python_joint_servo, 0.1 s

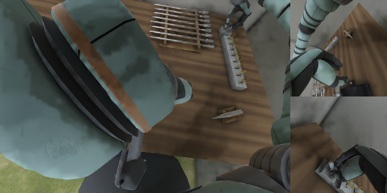R joints 99 72 -78 56 113 -130 161, 626 -536 39, 0 0 -100, -36 -93 0, 6, tips 13 27 104, 18 48 105, 3 45 105. L joints 128 36 -69 132 96 -77 67, 323 -104 122, 26 1 -97, -9 100 -2, 26, tips 12 -21 104, 18 -59 105, 3 -59 105. Torso joints 93. Base. Camera 244 -22 359, 37 -17 -91, -24 -97 9
right.servo_j([1.731, 1.251, -1.368, 0.973, 1.970, -2.275, 2.808])
right.gripper.move(0.006)
right.move_thumb(0.013, 0.027, 0.104)
right.move_index(0.018, 0.048, 0.105)
right.move_middle(0.003, 0.045, 0.105)
left.servo_j([2.230, 0.625, -1.196, 2.312, 1.682, -1.346, 1.176])
left.gripper.move(0.026)
left.move_thumb(0.012, -0.021, 0.104)
left.move_index(0.018, -0.059, 0.105)
left.move_middle(0.003, -0.059, 0.105)
torso.move(0.093)
base.move(0.000, 0.000, 0.000)

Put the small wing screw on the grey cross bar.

right.servo_j([1.748, 1.259, -1.369, 0.980, 1.988, -2.301, 2.818])
right.gripper.move(0.000)
right.move_thumb(0.014, 0.038, 0.101)
right.move_index(0.017, 0.040, 0.102)
right.move_middle(0.004, 0.043, 0.103)
